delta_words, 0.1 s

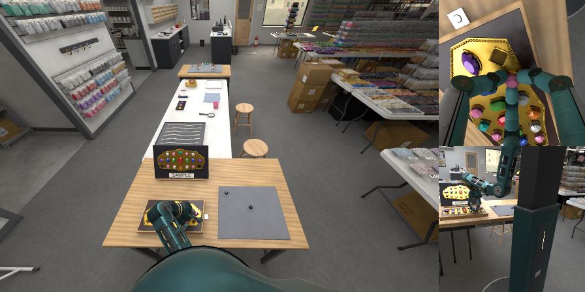R -168 790 252, 0 100 0, -79 0 -62, 15, tips 0 -16 152, 15 8 152, -13 8 152. Base. Head -19 45. Camera 833, 0 71 71, 100 0 0

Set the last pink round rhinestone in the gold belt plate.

R right 0 tipaway 0 close 15t500507497i491495496m510495495 B500500500
